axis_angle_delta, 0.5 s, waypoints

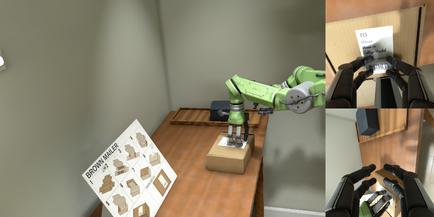R 398 -219 941, 77 -5 -64, -64 4 -77, 16, tips 19 -16 146, 18 17 147, -18 16 146, -18 -16 146. L 464 -35 863, -1 1 -100, -24 -97 0, 29, tips 18 22 146, 18 -22 146, -18 -23 147, -18 23 146. Base. Camera 210 1389 1638, 36 -85 -38, -93 -34 -12

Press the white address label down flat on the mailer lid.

right position: 0.1 0.0 0.0; rotation: 0.06 1.00 0.03 0.1; gripper: 1.6; thumb: 0.0 0.0 0.0; index: 0.0 -0.1 0.0; middle: 0.0 0.0 0.0; ring: 0.0 0.0 0.0
left position: -1.8 0.4 -0.7; rotation: 0.17 0.91 0.38 7.8; gripper: 3.7; thumb: 0.1 0.3 0.2; index: 0.0 -0.5 0.3; middle: 0.0 0.0 0.0; ring: 0.0 0.0 0.0
base: 0.0 0.0 0.0
